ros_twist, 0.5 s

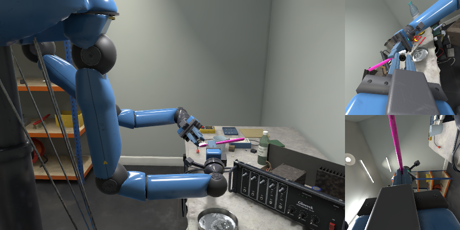R 509 -269 975, 71 67 19, 15 12 -98, 6. L 497 -210 980, -40 -90 -18, -54 39 -74, 18. Base. Camera -277 -909 1393, 65 71 -28, 74 -67 0

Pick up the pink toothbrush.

right_twist: {linear: {x: 0.006, y: -0.004, z: 0.000}, angular: {x: 0.00, y: 0.00, z: 0.00}}
right_gripper: {position: 0.000}
left_twist: {linear: {x: 0.000, y: -0.001, z: 0.000}, angular: {x: -0.34, y: -0.75, z: -0.15}}
left_gripper: {position: 0.000}
cmd_vel: {linear: {x: 0.000, y: 0.000}, angular: {z: 0.000}}
